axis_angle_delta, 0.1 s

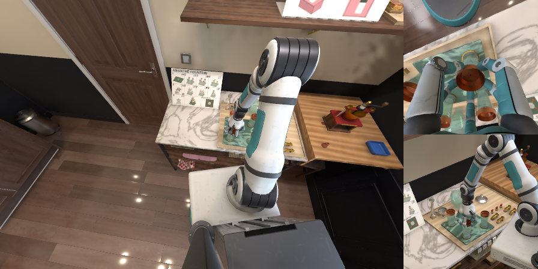R 473 -98 997, 0 0 -100, 100 0 0, 53, tips 0 -35 146, 32 -10 146, 20 28 146, -21 28 146, -34 -11 146. Base. Camera 9 178 1791, 50 -6 -86, -13 -99 0

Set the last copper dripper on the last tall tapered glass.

position: 0.0 0.0 -0.8; rotation: 0.48 -0.87 0.02 0.1; gripper: 3.8; thumb: 0.0 1.1 -0.4; index: -1.5 0.5 -0.6; middle: -1.0 -1.2 -0.6; ring: 0.8 -1.4 -0.6; little: 1.5 0.6 -0.6
base: 0.0 0.0 0.0
